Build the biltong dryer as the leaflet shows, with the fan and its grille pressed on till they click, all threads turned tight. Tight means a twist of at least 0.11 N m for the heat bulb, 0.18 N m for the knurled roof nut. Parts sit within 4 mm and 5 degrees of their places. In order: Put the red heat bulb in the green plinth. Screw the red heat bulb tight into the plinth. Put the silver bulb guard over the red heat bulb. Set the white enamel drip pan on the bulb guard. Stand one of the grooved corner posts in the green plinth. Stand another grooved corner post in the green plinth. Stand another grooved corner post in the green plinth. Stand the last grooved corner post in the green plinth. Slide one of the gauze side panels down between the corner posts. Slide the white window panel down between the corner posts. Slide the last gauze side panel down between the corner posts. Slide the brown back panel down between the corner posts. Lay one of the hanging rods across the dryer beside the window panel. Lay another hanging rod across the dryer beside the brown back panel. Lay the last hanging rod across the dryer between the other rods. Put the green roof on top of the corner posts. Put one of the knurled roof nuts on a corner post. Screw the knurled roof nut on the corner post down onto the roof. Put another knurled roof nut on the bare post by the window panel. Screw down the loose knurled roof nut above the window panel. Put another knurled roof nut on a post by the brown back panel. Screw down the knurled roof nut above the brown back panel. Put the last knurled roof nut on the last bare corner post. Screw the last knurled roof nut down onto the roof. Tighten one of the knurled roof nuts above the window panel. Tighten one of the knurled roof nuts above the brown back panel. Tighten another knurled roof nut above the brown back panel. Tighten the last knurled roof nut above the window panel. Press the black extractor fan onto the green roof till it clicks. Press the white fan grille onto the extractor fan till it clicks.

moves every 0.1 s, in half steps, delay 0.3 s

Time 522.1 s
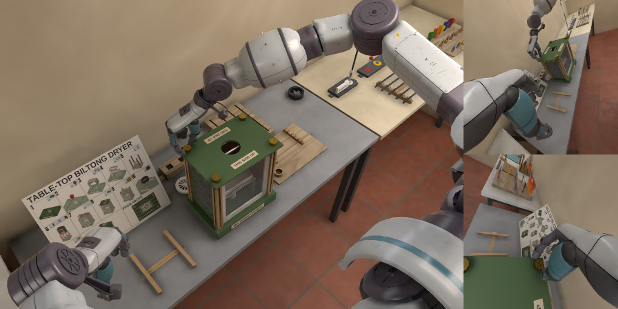C549 R462734465500600500402500481003t503541653i542572655m509556587e592640482 L437700343500600500492500400077t521491654i530394655m506393654e488635221

Rt509503500i495495498
Rt510504499i494495498
Rt511504498i493495497
Rt512505498i493494497
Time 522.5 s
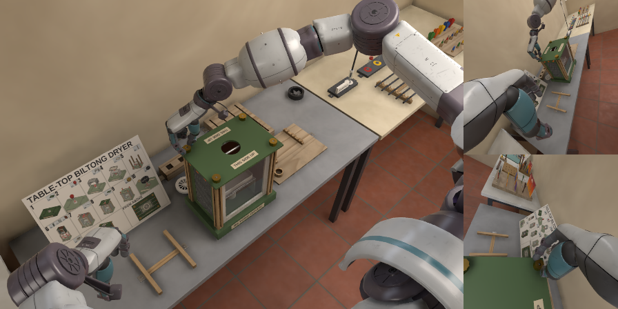C549 R462734465500600500402500481000t506544653i538570654m509556587e592640482 L437700343500600500492500400077t521491654i530394655m506393654e488635221

Rt513506498i494494497
Rt512508498i495493497
Rt510509497i496492497
Rt505499500i497501500
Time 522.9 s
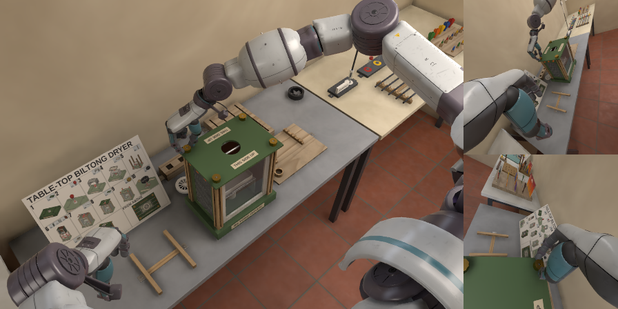C549 R462734465500600500402500481006t511539652i531574655m509556587e592640482 L437700343500600500492500400077t521491654i530394655m506393654e488635221

Rt503496500i499504500
Rt501495500i500505500
R501500498t497497500i503503500
Rt490501500i509499500
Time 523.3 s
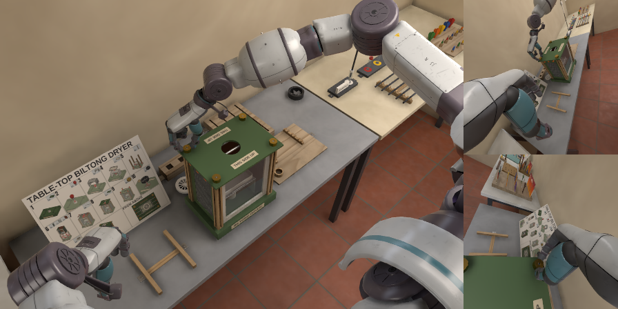C549 R462734465500600500402500481010t519536653i524577655m509556587e593640482 L437700343500600500492500400077t521491654i530394655m506393654e488635221

Rt485506500i514494500
Rt485509500i514491500
Rt492509500i508491500
Rt501510500i501491499
